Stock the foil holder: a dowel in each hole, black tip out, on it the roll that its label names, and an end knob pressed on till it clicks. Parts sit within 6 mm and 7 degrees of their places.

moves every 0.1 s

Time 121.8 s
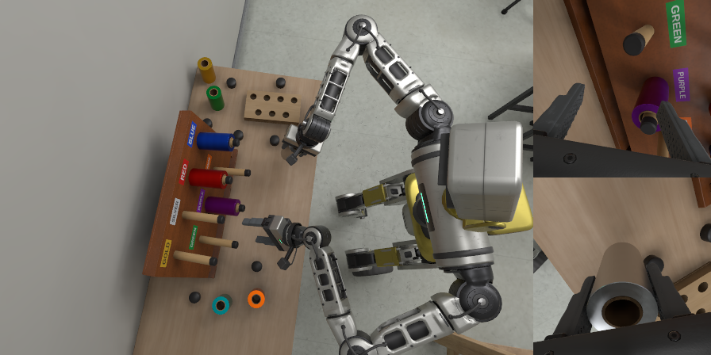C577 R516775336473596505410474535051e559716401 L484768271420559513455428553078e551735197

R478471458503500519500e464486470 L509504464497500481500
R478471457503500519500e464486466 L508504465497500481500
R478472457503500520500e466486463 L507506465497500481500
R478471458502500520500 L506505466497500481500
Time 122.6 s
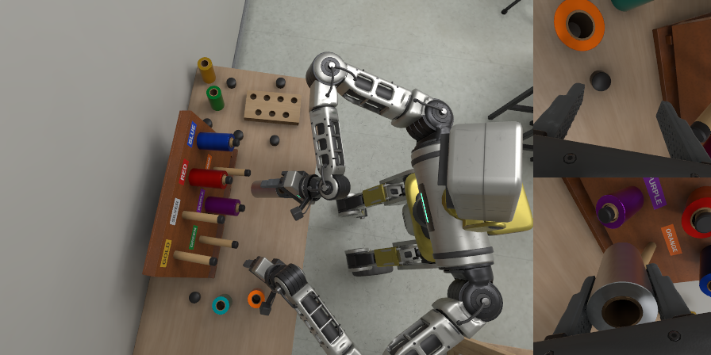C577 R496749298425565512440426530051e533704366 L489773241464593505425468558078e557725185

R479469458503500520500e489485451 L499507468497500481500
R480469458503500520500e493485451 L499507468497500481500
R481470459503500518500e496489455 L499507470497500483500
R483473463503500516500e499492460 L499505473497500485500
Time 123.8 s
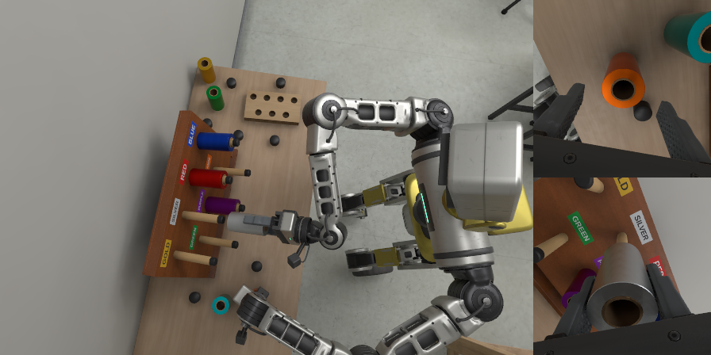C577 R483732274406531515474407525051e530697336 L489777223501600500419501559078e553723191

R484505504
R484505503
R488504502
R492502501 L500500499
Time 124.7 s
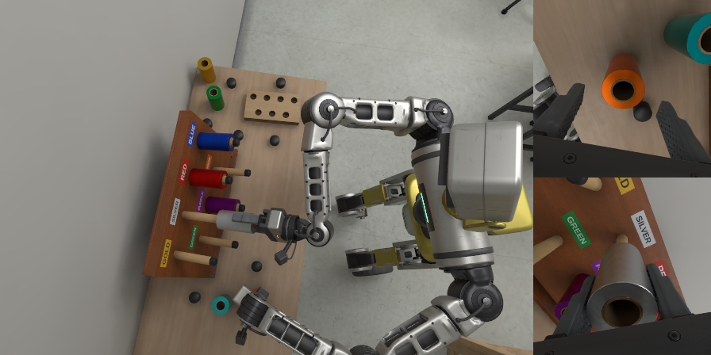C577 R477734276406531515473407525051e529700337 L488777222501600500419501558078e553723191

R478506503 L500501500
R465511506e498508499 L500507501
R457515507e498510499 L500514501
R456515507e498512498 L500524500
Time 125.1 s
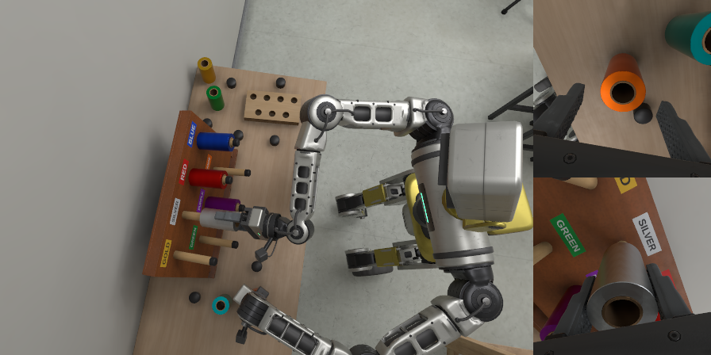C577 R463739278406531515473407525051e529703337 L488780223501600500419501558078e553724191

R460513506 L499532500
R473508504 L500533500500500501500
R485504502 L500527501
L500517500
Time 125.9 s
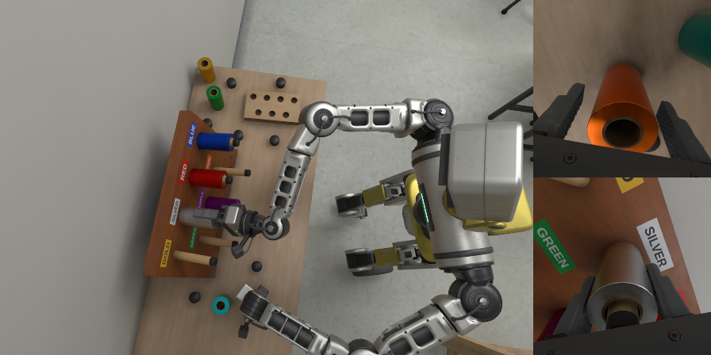C577 R450743279406531515473407525051e528707336 L488795223500600500419500558078e553732192

R497501501500500500519 L500500500500500500469
hold
hold
R501500500
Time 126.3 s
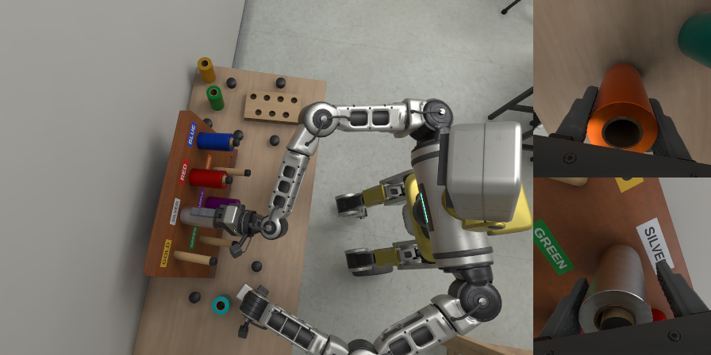C577 R449743280406531515473407525070e528708336 L488795223500600500419500558051e553732192

hold
hold
hold
R507498499
R516495498
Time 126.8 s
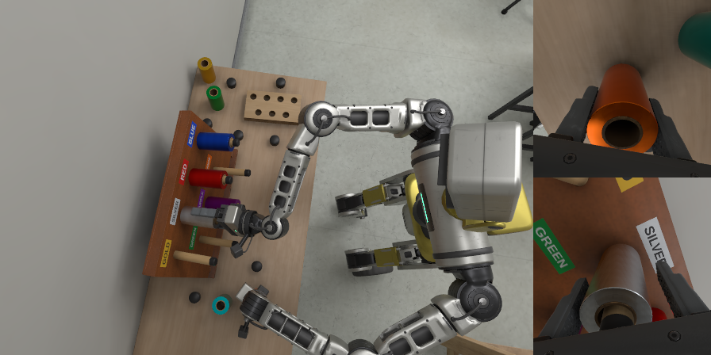C577 R450743280406531515473407525070e528707336 L488795223500600500419500558051e553732192

R528491497
R538490498500501500508e502487506 L500499500
R541493507498502499500e502488512 L500494500
R539499519496503498500e502492522 L500486501
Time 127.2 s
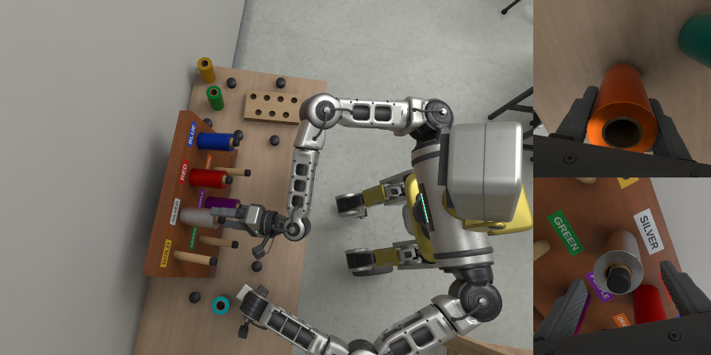C577 R465740280406532515473407527078e529703340 L488795223500600500419500558051e553732192

R534506532494503497500e503497533 L501477508500500503500
R530511541493504496500 L502473517501500506500
R529514546492505496500 L504475528502500511500e505491490
R529515546492505496500 L505480538503500515500e505494491
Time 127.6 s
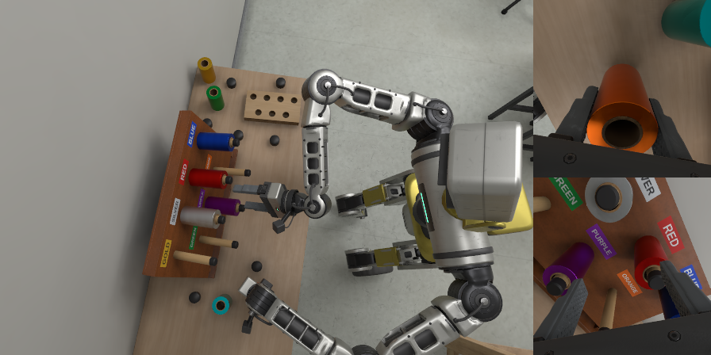C577 R478743294409537516470411536078e531703357 L489786228493600501419494558051e554728189

R527515546492505495500 L506484546503500518500e502497496
R523515547491505495500 L507486548503500519500e500499500
R512516547490505494500 L508486549503500519500e496500506
R500517547489506494500 L508487549504500519500e494502510
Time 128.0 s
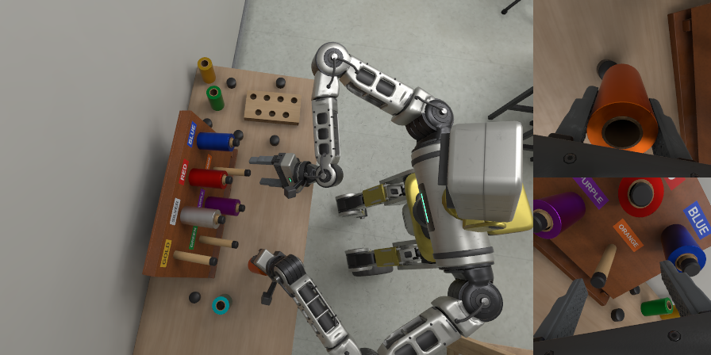C577 R488750316413547517467420551078e538706377 L492778250463593505425467558051e554727189

R489517547487507493500 L508488549504500519500e491504516
R481516547486508493500 L509489549503500519500e489506521
R478515547486508493500 L509488549503500519500e488508525
R478516546486507492500 L509487549504500519500e487507531
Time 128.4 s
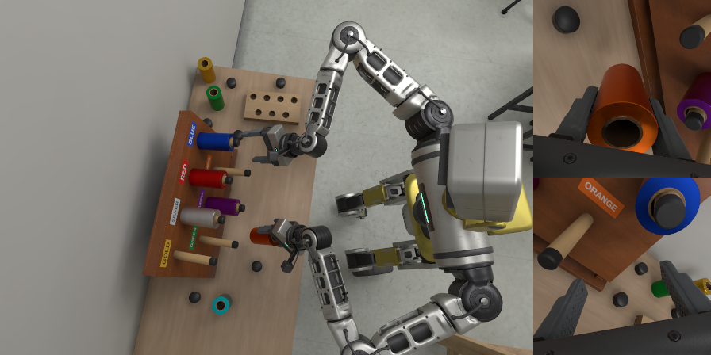C577 R481757337421559515466436569078e551711394 L496773272438578509438444556051e550730198

R478516546486507492500 L508486549504500519500e487506536
R477515546486508493500 L507486549503500519500
R476515545486508493500 L506485549503500519500
R475515544486507493500 L506485549503501520500e496520544
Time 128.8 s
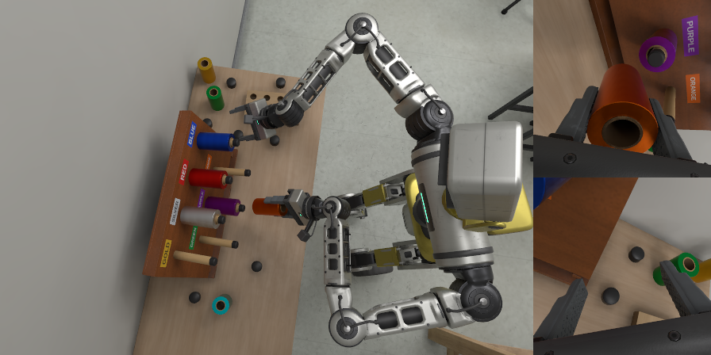C577 R471764357430570510469457585078e560714401 L499767293418557512457426552051e545733215

R474515543486507493500 L506485547503501519500e502528544
R472513542486507493500 L505486542503500517500e505525541
R471513541486507493500 L504489531502500513500e505516531
R471513541487507494500 L503493519501500508500e505513519
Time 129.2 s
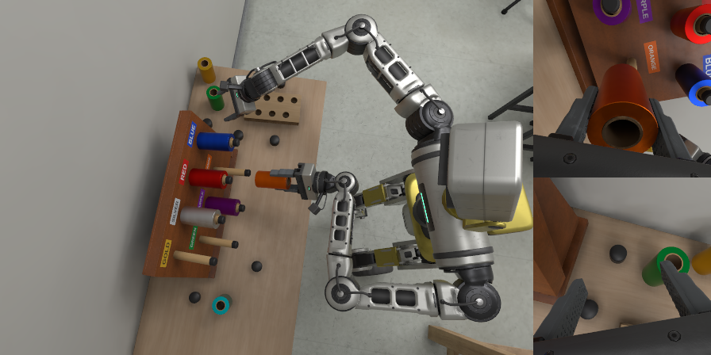C577 R460769373438578502474477594078e559715401 L501762310408536514475417549051e546743232

R473512538488507494500 L501496509500500504500e504509509
R476511535489506494500
R482508526492505496500
R488506517495503497500
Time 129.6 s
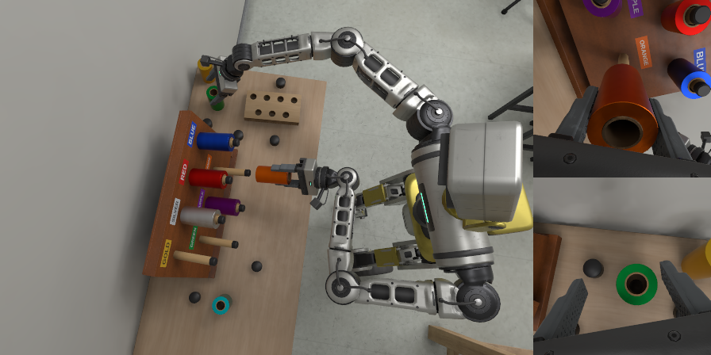C577 R448775390445583493483497598078e550719393 L501761314406531514479416549051e547745234

R494503509497501498500
hold
hold
hold
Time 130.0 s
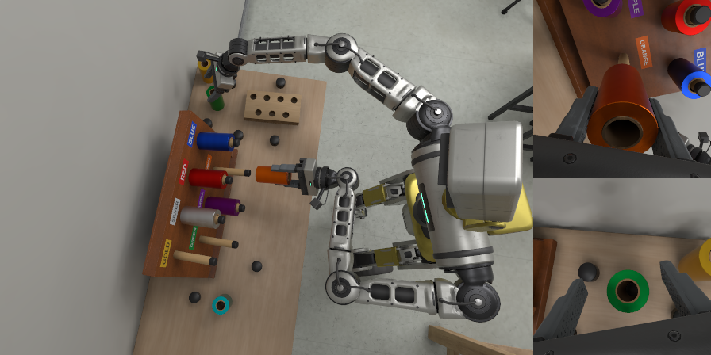C577 R446776392447584491483500599078e547720391 L501761314406531514479416549051e547745234

L494501501
L488503502
L484505503
L484505503
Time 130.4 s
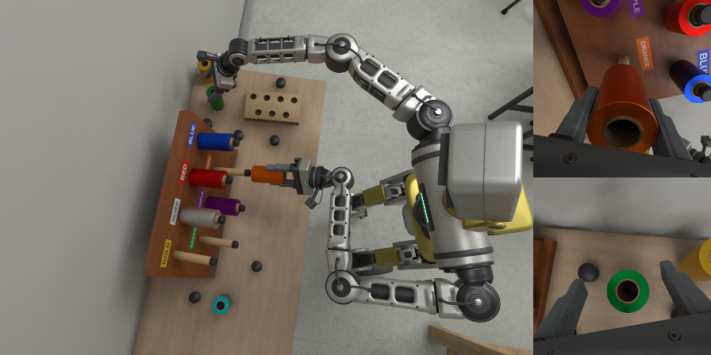C577 R446776392446584491483500599078e547720391 L497762314406531514479416549051e547745235

L488503502
L492502501
Le499497500
hold
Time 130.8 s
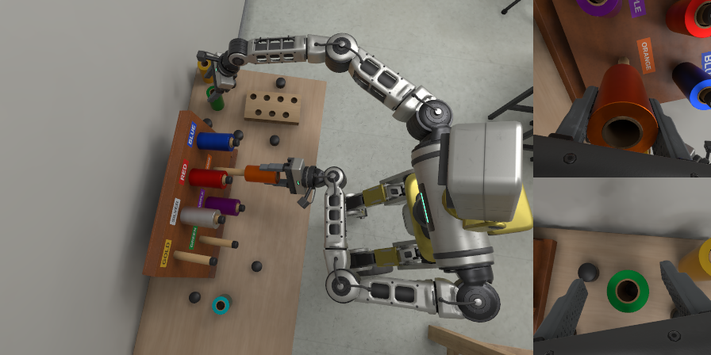C577 R446776392446584491483500599078e547720391 L493763315406531514479416549051e547745235

L500499500
hold
L498500500
L490503502
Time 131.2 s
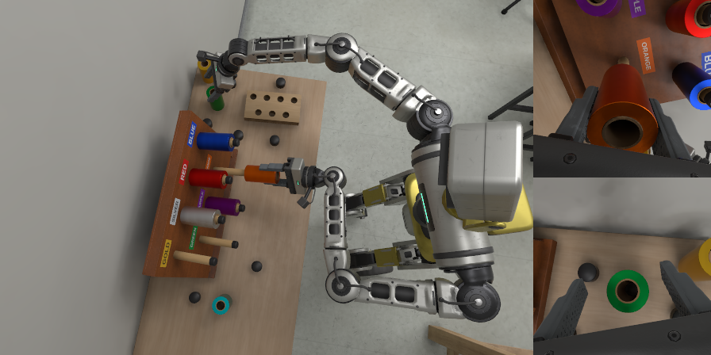C577 R446776392446584491483500599078e547720391 L492763315406531514479416549051e547745235

R500501500 L480506503
R500506500 L467511505e500498509
R500514500 L457514507e501498515
R500525500 L455514508e502497519
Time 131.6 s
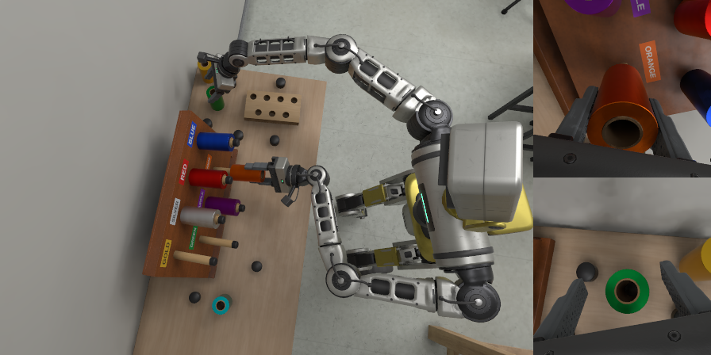C577 R446779392446584491483500599078e547722390 L479768317406531514479416549051e547745240

R500532500 L460513506e503497521
R500532500 L473509504e503498516
R500527500 L486505502e502499509
R500518500 L494502501e501498505
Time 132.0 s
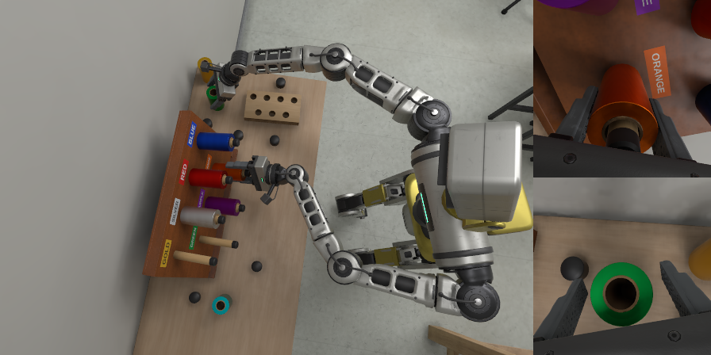C577 R446792392446584491483500599078e545728387 L466772319406531514480415549051e548744247

R500510500 L498501500500500500500
hold
hold
R500500501
